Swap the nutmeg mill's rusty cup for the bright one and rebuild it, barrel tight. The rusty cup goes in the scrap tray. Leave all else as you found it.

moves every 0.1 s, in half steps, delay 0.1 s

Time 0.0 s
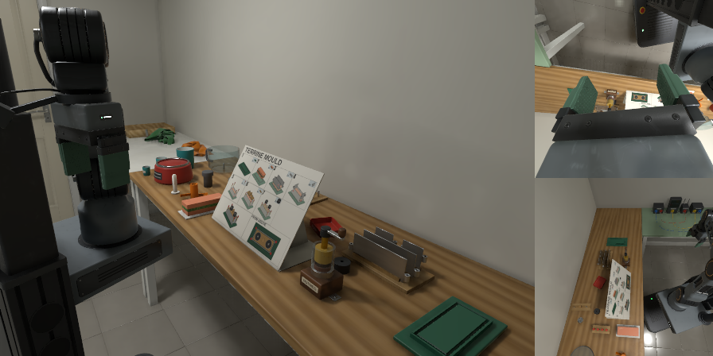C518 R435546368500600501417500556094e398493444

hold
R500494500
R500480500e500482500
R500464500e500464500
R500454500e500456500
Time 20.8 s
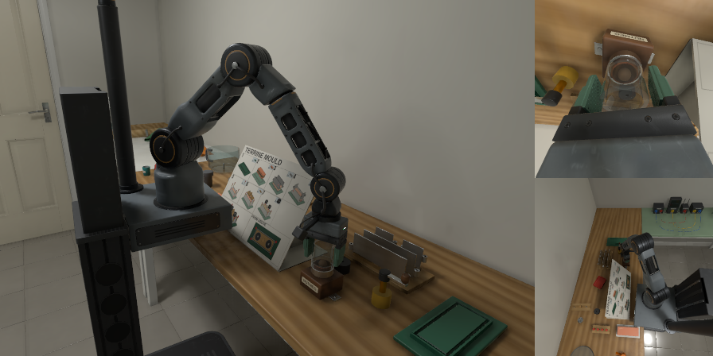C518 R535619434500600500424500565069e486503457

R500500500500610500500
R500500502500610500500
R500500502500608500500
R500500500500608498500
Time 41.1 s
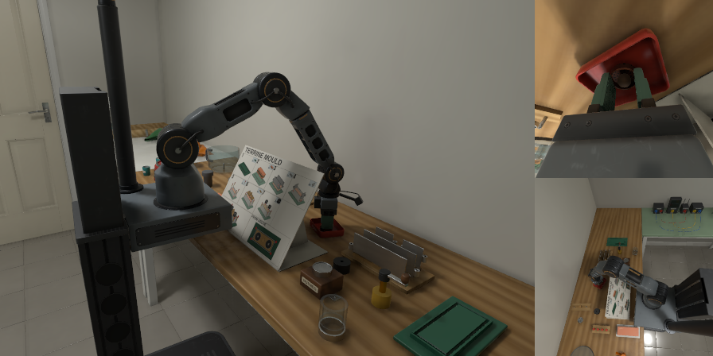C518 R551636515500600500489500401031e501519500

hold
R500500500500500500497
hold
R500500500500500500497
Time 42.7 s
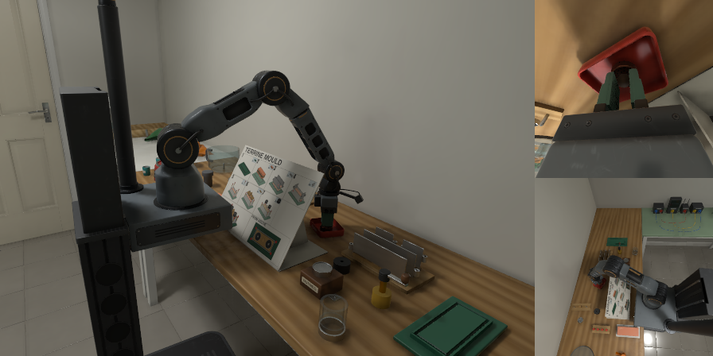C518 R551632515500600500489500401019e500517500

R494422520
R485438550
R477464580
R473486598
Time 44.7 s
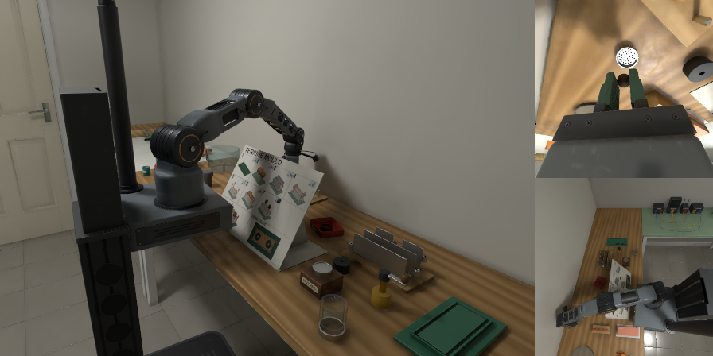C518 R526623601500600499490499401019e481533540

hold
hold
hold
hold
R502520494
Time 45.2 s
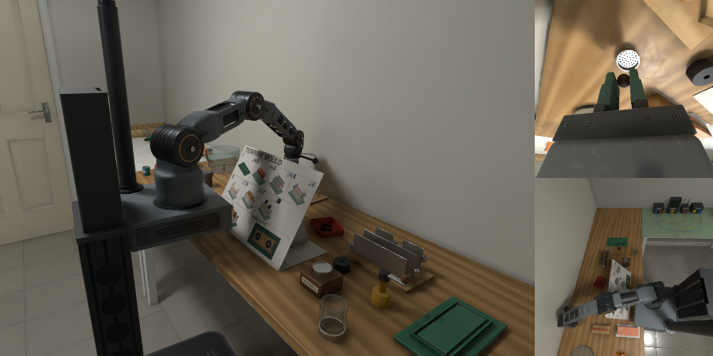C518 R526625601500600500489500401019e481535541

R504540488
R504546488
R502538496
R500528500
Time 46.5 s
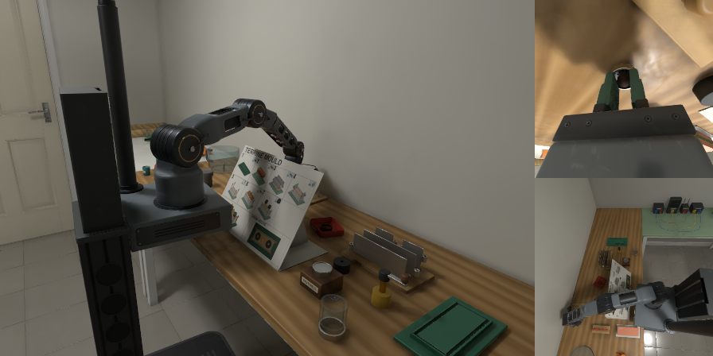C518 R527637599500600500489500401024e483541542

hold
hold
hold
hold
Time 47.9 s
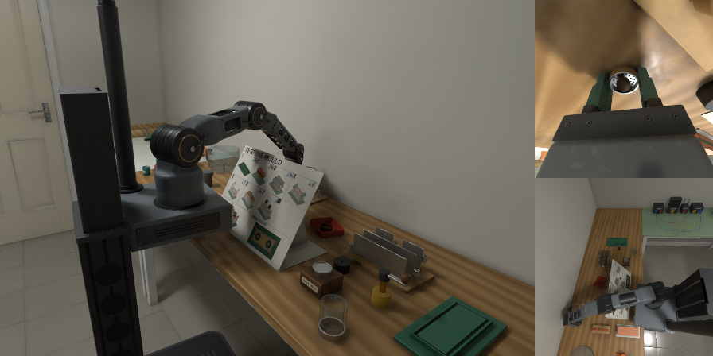C518 R527639599500600500489500401042e483543542

R500500500500500500490
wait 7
R498502500
hold
hold
hold
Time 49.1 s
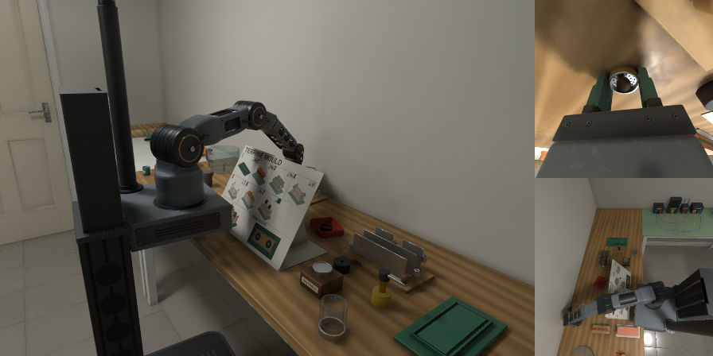C518 R526639599500600500489500401042e483543542

R500476500
R500448498
R500420496
R504410488
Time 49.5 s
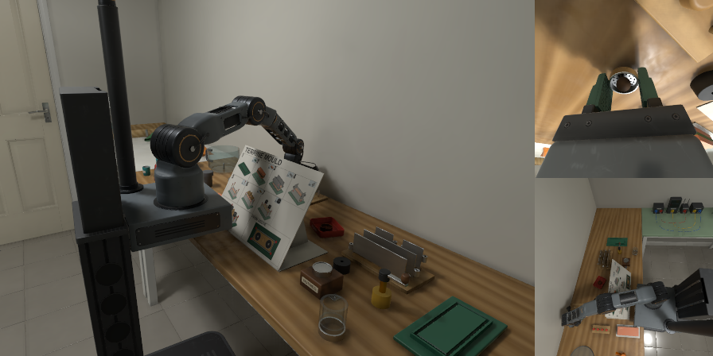C518 R526632599500600500489500401042e482539541

R514416466500502500500
R525434438
R533460414500504502500
R537482403
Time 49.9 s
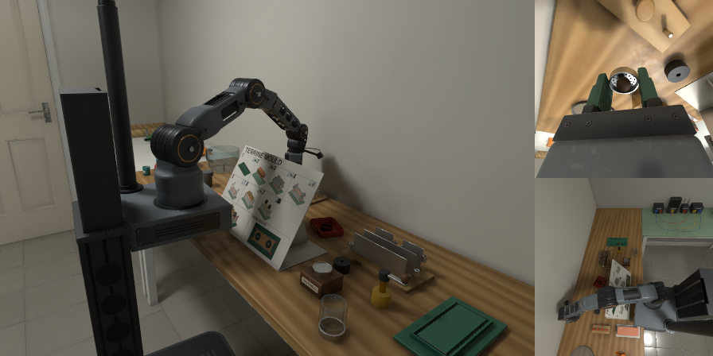C518 R530616589500600501488501401042e481524535

R539494399498504500500
R539496397
R539494399500504500500
R539494399500504500500
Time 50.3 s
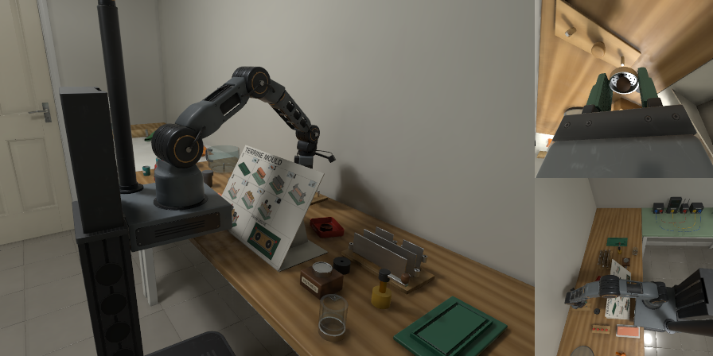C518 R538614567500600500486500401042e485515524

R539494399500504500500
R539494399498504500500
R539494399498504500500
R539494399500504500500
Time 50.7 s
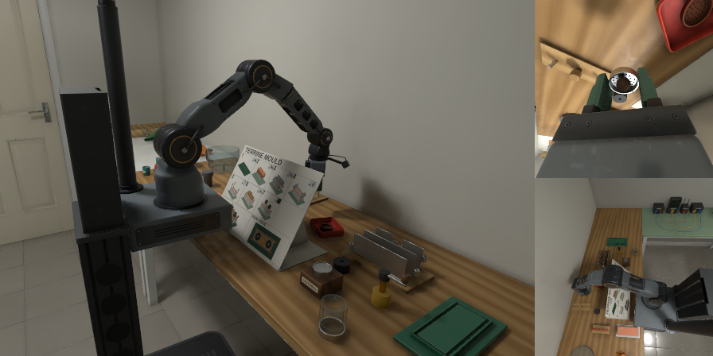C518 R547613546500600500483500402042e489510513

R541494399500504500500
R541494401498504500500
R543494401498506498500
R545494401500508498500
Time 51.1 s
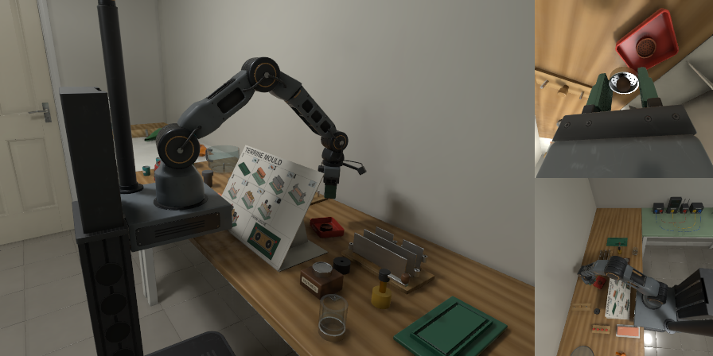C518 R556612524500600500480500402042e493508503

R547496401500512500500
R549496403498514500500
R549496405498514500500
R551496405500516500500
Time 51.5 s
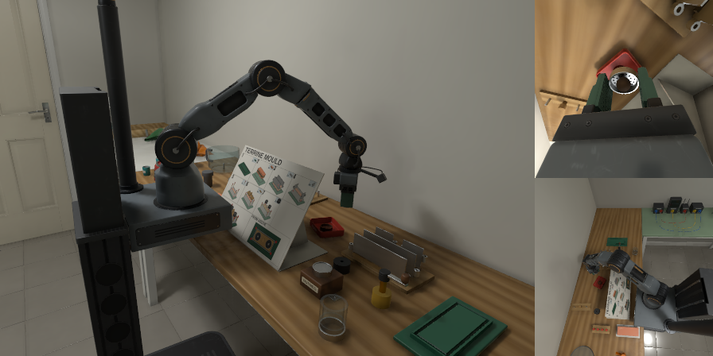C518 R566611503500600500471500404042e497511493

R549496405500516500500
R545496403500516500500
R531496398500516500500
R515498396498518500500
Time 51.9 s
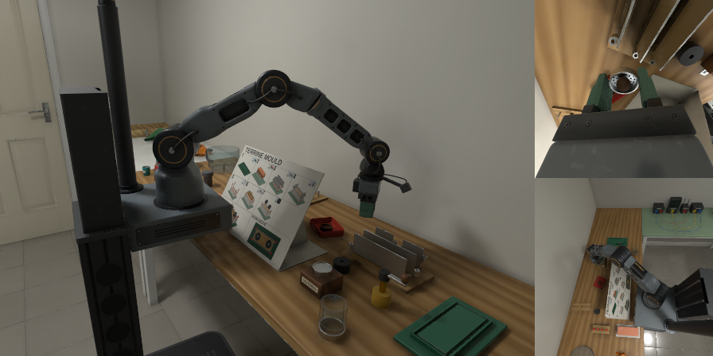C518 R576610482499600501460500409042e502517482

R491498396498520498500
R467500400500520498500
R443500409500518500500
R427502423500518502500
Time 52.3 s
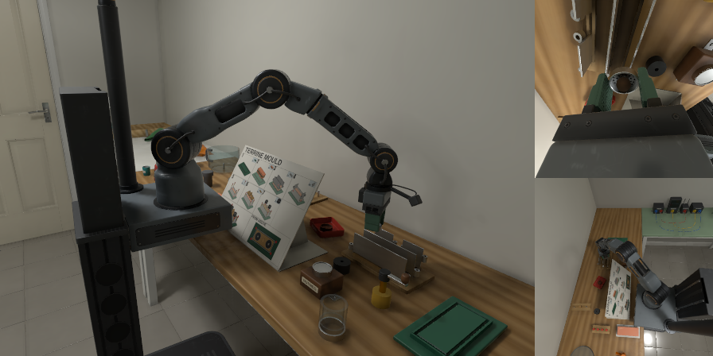C518 R573610460500600501447501415042e502516472

R417502435498518500500
R409504443498516500500
R407504445500514500500
R407504445500514502500
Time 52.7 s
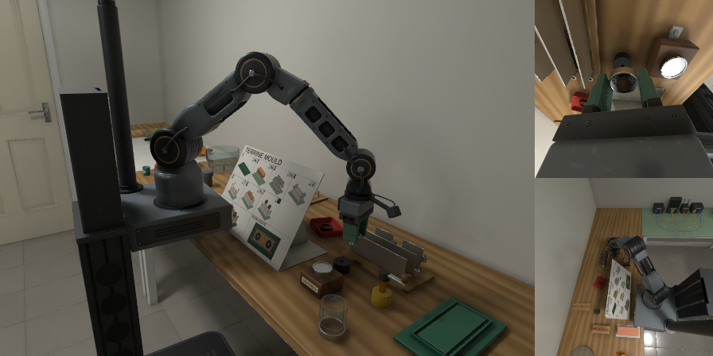C518 R554611446501600500437500423042e493507465

R411506447500514502500
R419512453500514502500
R446522467
R476530484500504500500
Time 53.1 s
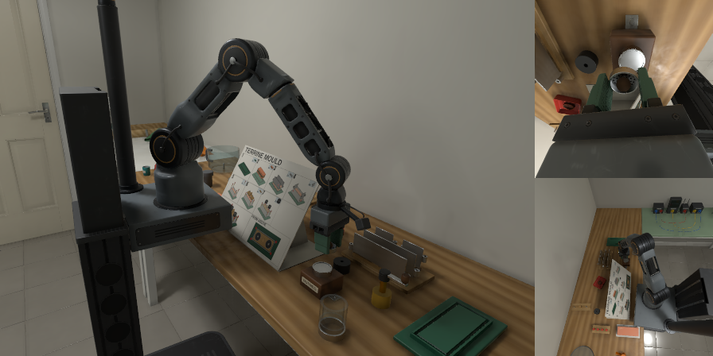C518 R536613435500600500429500430042e484500459

R494524496
hold
hold
R500498500
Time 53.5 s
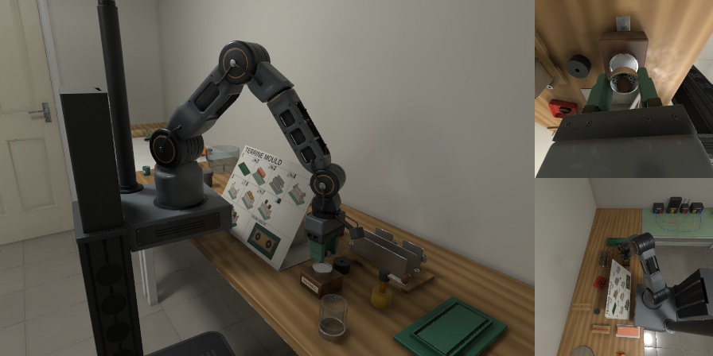C518 R535616434500600500428500430042e485501457

hold
hold
R500514500506500506500
R502528500510500510500
R500532500510500510500
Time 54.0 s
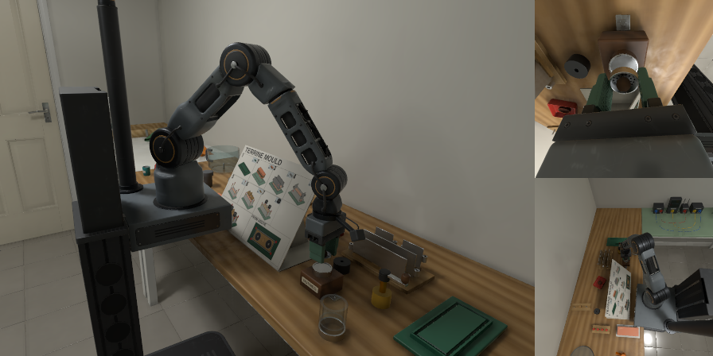C518 R535618434497600503428500430042e486502457

R498524502508500508500
R498516502506500506500
R500510500
R504506496
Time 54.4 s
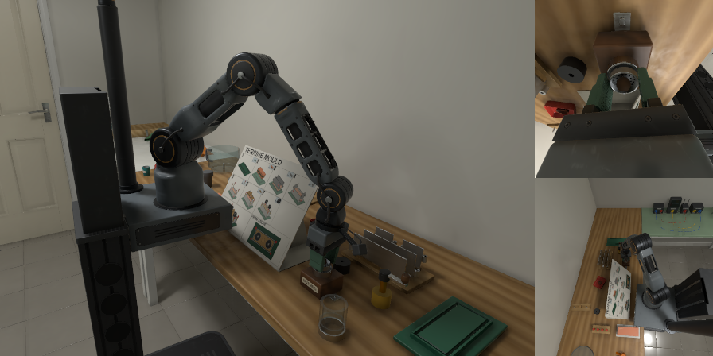C518 R535623434492599508428500430042e490508454

R504502496498500498500
R504500496496500494500
R502502498492500492500
R502502500488500490500
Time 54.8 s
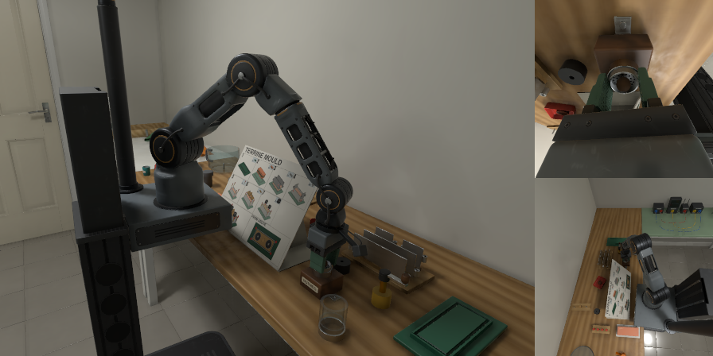C518 R535624434494600507428500430042e490508454

R500504500488500490500
hold
R500502500498500498500
hold
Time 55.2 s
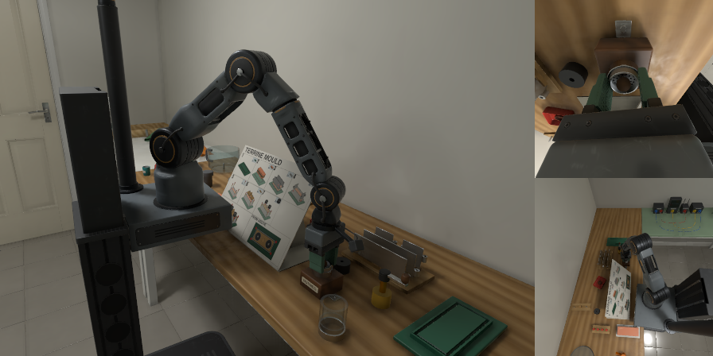C518 R535624434500600500429500430042e489506455

hold
R500502500500500500514
hold
hold
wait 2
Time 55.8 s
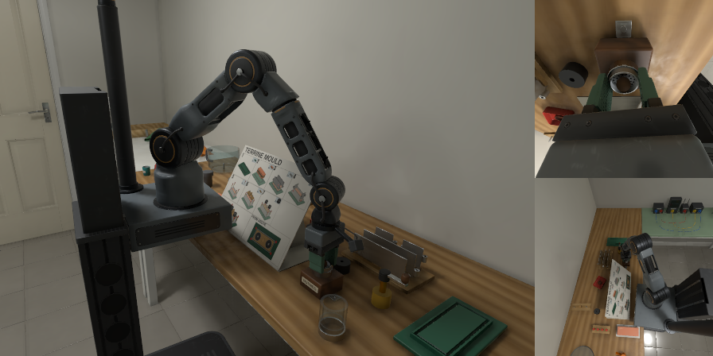C518 R535624434500600500429500430046e489506455

hold
R500498502
hold
hold
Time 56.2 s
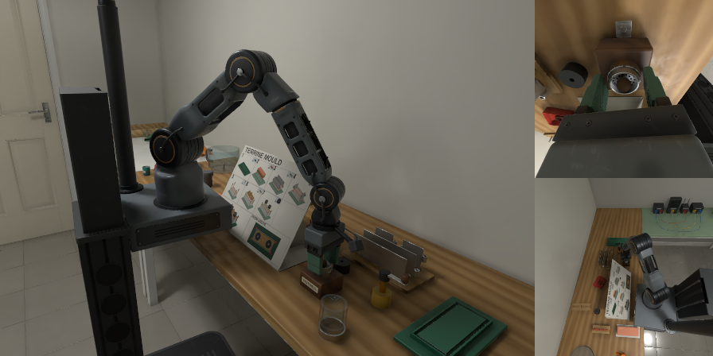C518 R535624434500600500428500430056e489506455

hold
R500476500
R500452496500500500522
R498434482500502500500
R499432462500504500500
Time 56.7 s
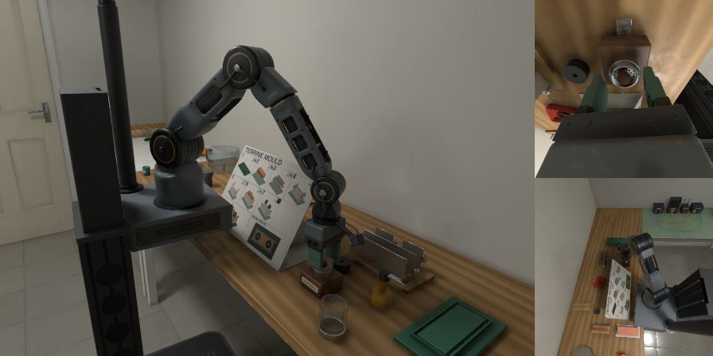C518 R535619433500600500429500430056e486503456

R499452432500508500500
R499482408500512500500
R499498396500514502500
R499500394500514502500
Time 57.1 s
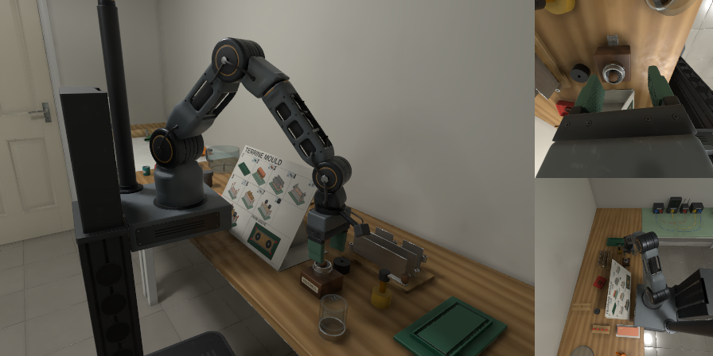C518 R535609420500600500425500434073e482501452

R497502400500514500500
R497508408498514500500
R499520440498510500500
R500528472500508500500
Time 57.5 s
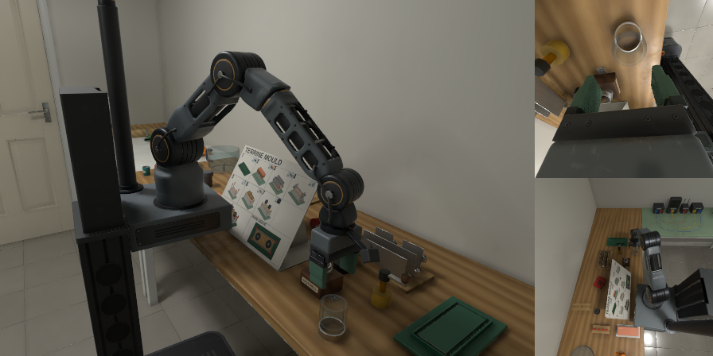C518 R535610398500600500418500443078e482508442

R502520494
hold
hold
hold
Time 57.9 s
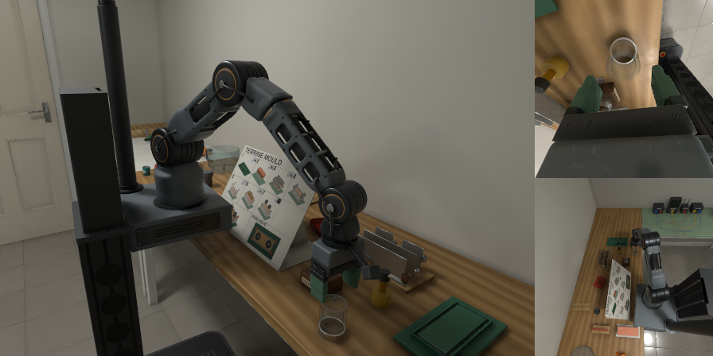C518 R535614395500600501416500446078e484512439

R498500498
hold
R500500500
hold
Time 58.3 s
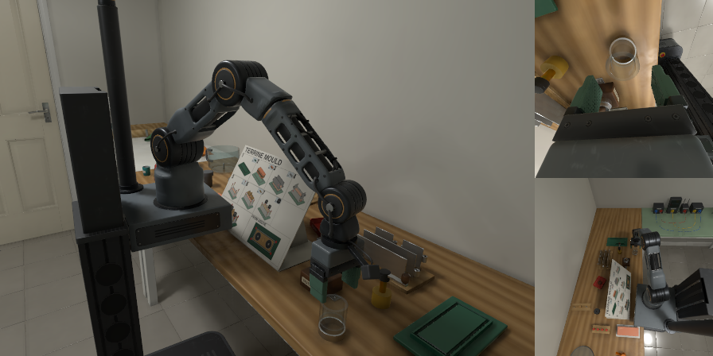C518 R534614395500600500416500445078e483512439

hold
hold
R502524500
R504548500
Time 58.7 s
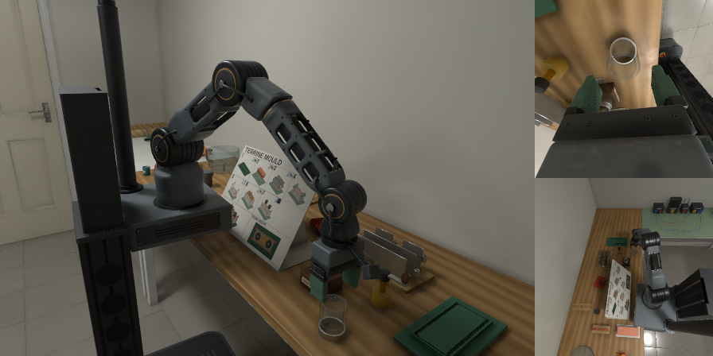C518 R535614395500600500416500445078e484512439

R504564500
R502566500
R500554500
R500536500
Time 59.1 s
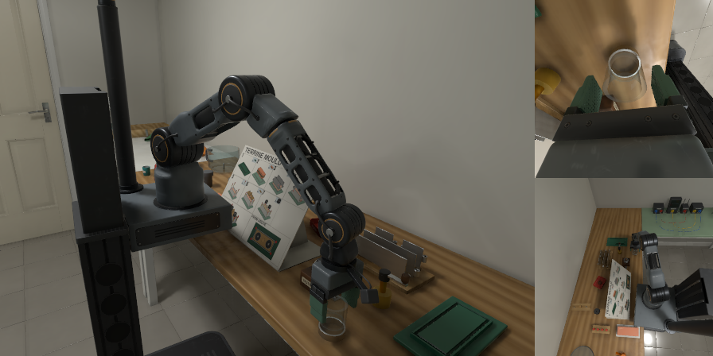C518 R535628395499600501416500445078e487519436

R500516500
hold
R500500500
R500500500500500500460
R500500500500500500460
R500500500500500500460
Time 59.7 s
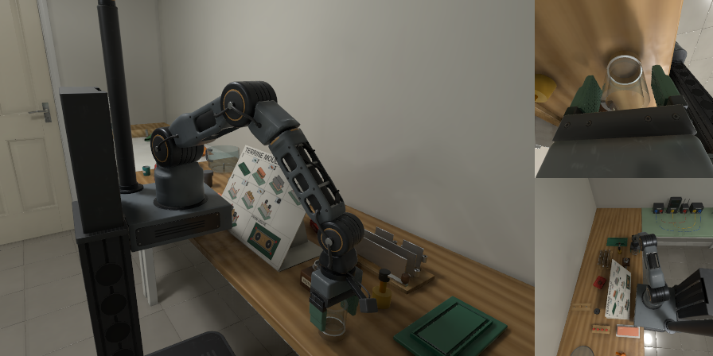C518 R535631395500600500416500445078e488522435

hold
R500500500500500500460
R500500500500500500460
R500500500500500500490
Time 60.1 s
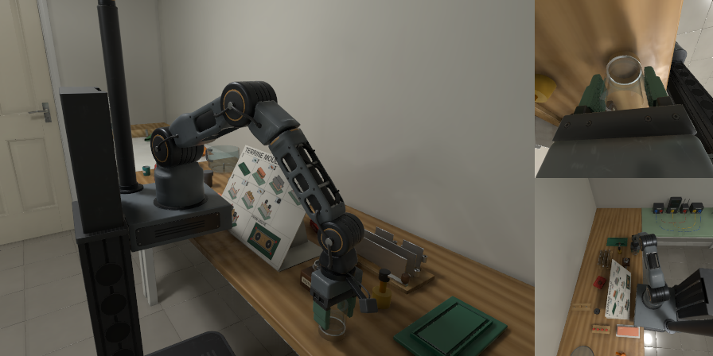C518 R535631395500600500416500445057e488522435

R500500500500500500490
R500500500500500500490
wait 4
R500476500
R500448500
R498422500
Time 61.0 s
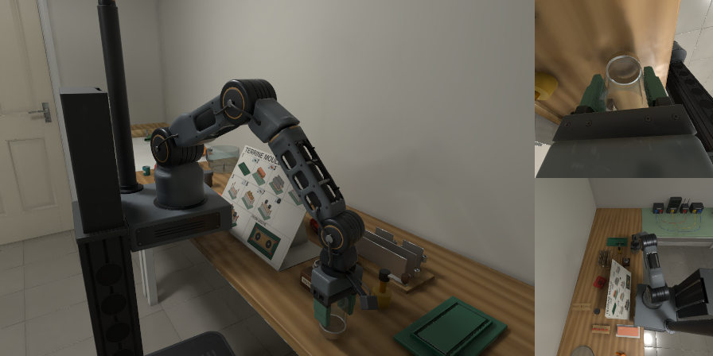C518 R535628395500600500416500445057e488521435

R498410504
R500406516500498500500
R500414534500496500500
R499442564500490500500
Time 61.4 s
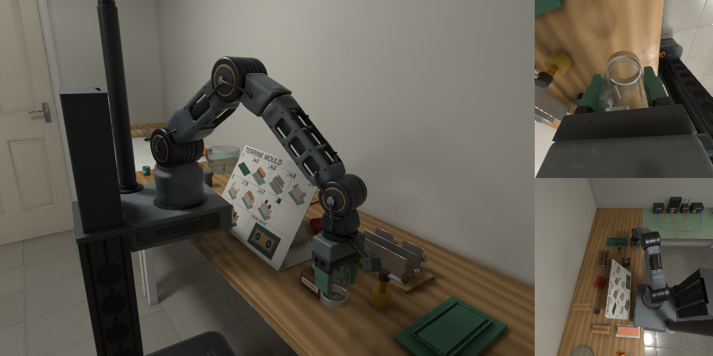C518 R535609397500600500417500445057e483510440

R501470590500482500500
R501490604500478500500
R501496606500480500500
R501500602502482500500
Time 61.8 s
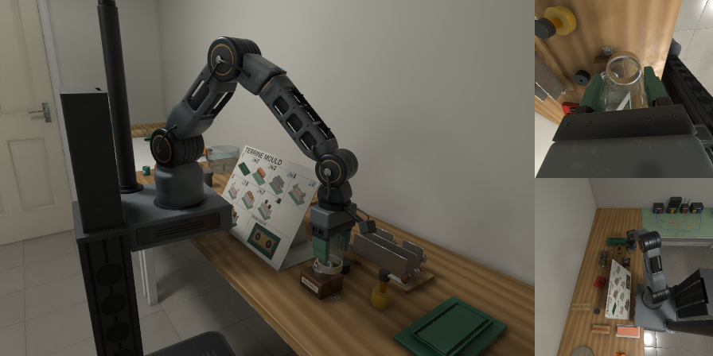C518 R535603416500600499425500434057e479500451

R499504594502482500500
R499516564502486500500
R500524532500490500500
R500520510
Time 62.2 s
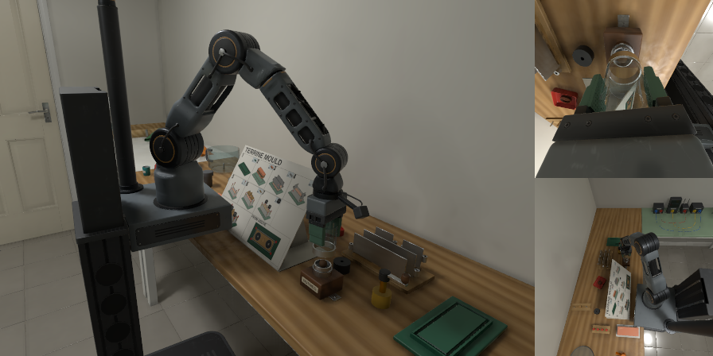C518 R535605433500600500433500426057e479496460

R500506502500498500500
hold
hold
R502500500
hold
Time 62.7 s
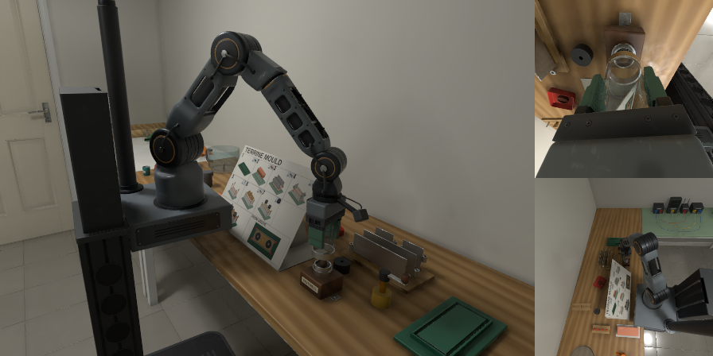C518 R535606434500600500434500425057e480496460

hold
hold
R504514498506500506500
R508530496510500510500
R508538492510500512500
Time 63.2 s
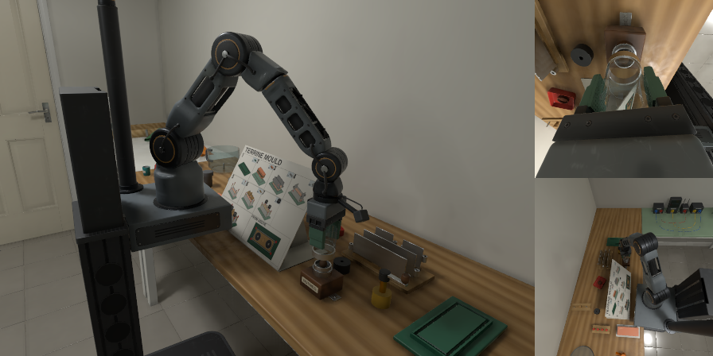C518 R535607434499600501434500425057e481498459

R506534494508500510500
R502524498506500506500
R500516500
R496508502
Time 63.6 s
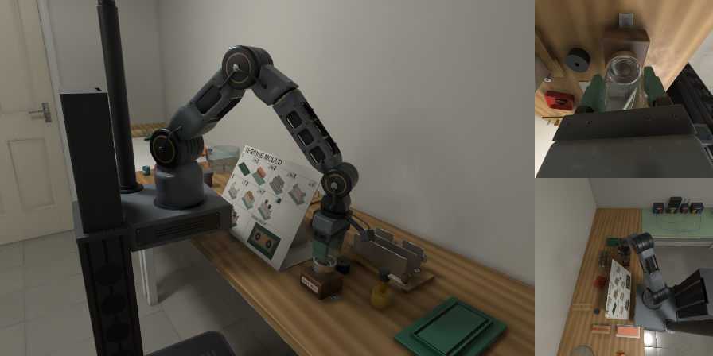C518 R537615433491599508434500425057e487504455

R492502504
R492502506496500496500
R496502506492500492500
R496502506490500490500
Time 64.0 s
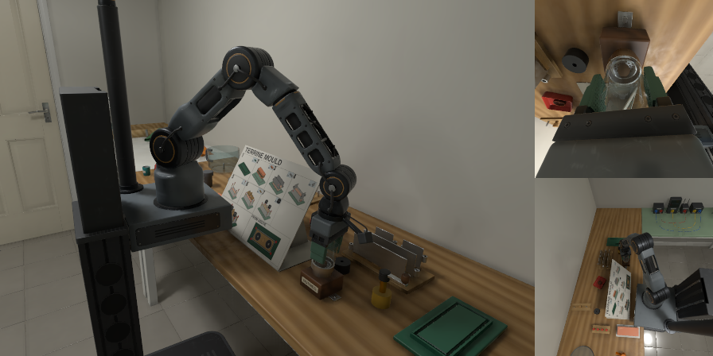C518 R535616433493600506434500425057e487504456

R496504504492500490500
R500504502496500492500
R502504500
R502504500
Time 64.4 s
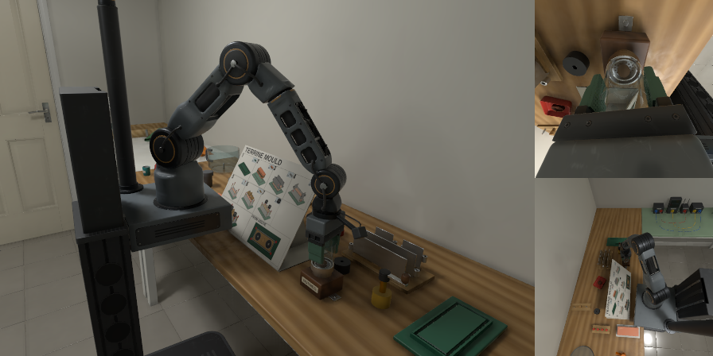C518 R535617434500600500434500425057e485502457

hold
hold
hold
R500504500
R500508500500502500500
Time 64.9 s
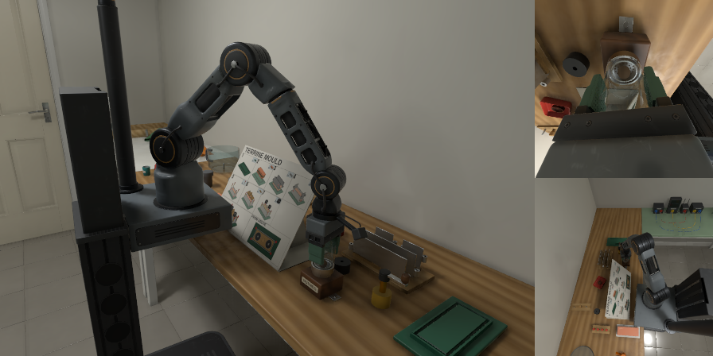C518 R535617434500600500434500425057e486502457

R502506500500520500500
R502502502500542498500
R502502502500570498500
R502502502500592498500
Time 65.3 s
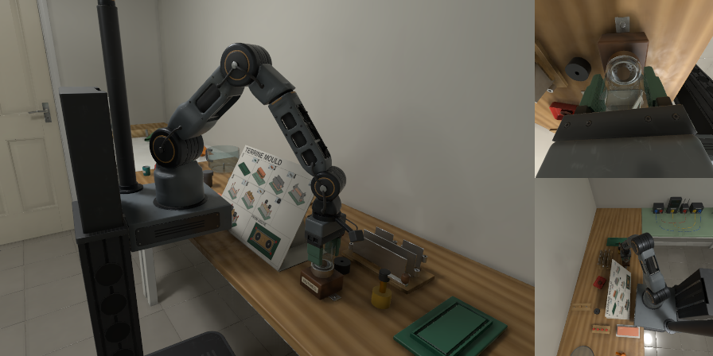C518 R535618434500600500423500436057e486502457

R502502502500604498500
R502502502500608498500
R502502502500608498500
R502502502500606498500
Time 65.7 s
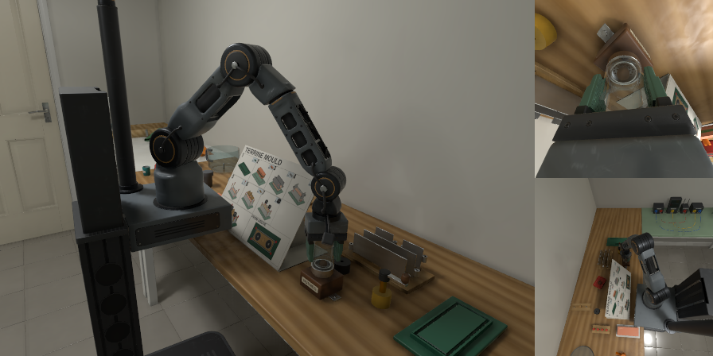C518 R535618434499600500400499503057e486503457

R502502502500608498500
R502500502500608498500
R502500502500606498500
R504500500500606498500
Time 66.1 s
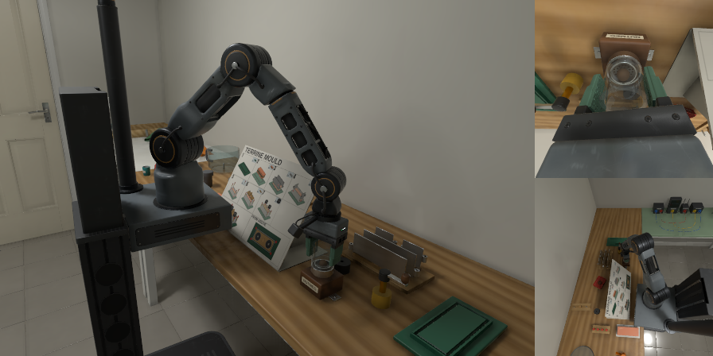C518 R535618434499600500433499574057e486503457

R504500500500608498500
R504500500500608498500
R504500500500608498500
R504500500498608498500
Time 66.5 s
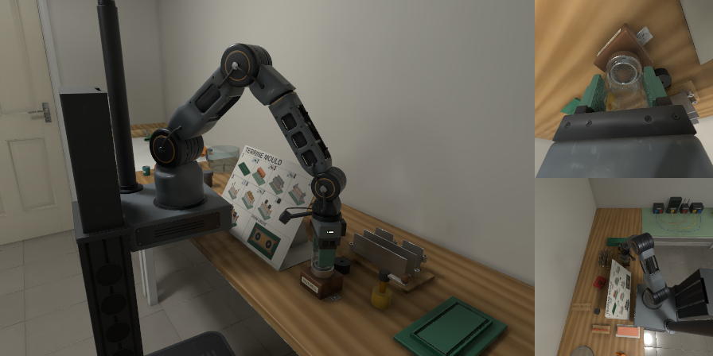C518 R535618434499600501505499600057e486503457

R504500500498608498500
R502500498498608498500
R502500498498608498500
R502500498498608498500
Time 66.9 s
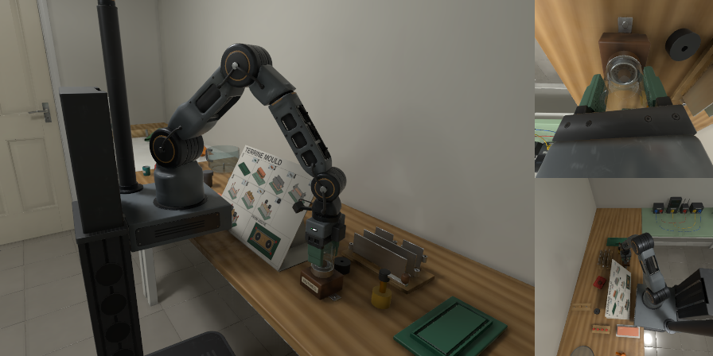C518 R535619434499600501574500567057e486503457

R502500498498608498500
R502500498498608498500
R502500498498606498500
R502500498498606498500
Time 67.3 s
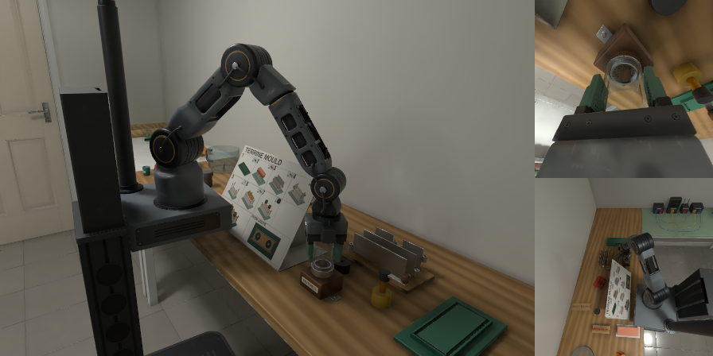C518 R535619434500600501600501493057e486503457

R502500498498606500500
R502500498498606500500
R502500498500606500500
R500500498500606500500
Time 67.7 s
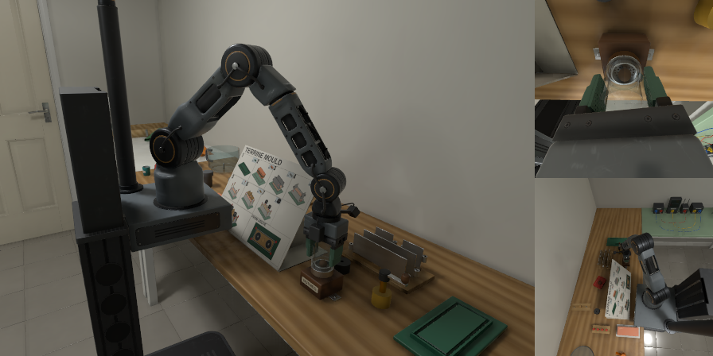C518 R535619434500600501565501424057e486503457

R500500498500606500500
R500500500500600500512
R500500500500562500500
R500500500500522500500
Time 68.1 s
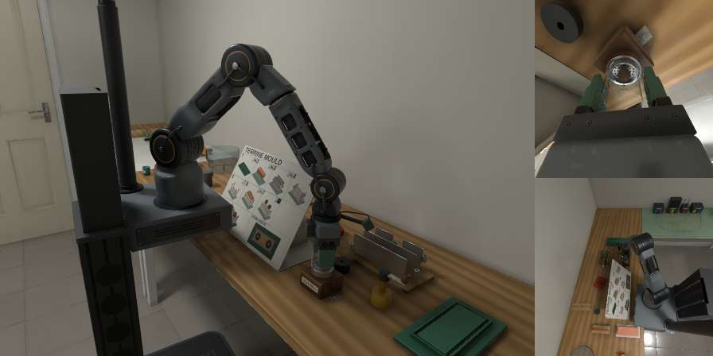C518 R535619434500600500494500400057e486503457

hold
hold
hold
R500500502500492500500
